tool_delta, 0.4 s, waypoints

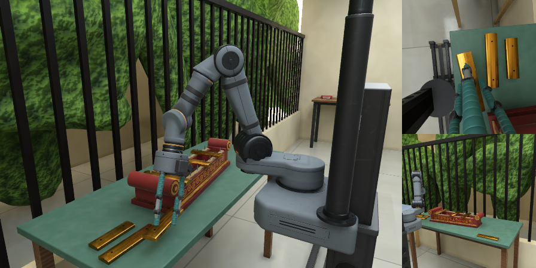R -117 440 744, -14 94 -32, -98 -18 -9, 52. Base. Camera 526, 0 24 97, 100 1 0

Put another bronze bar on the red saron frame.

R428484368485490549488 B500500500
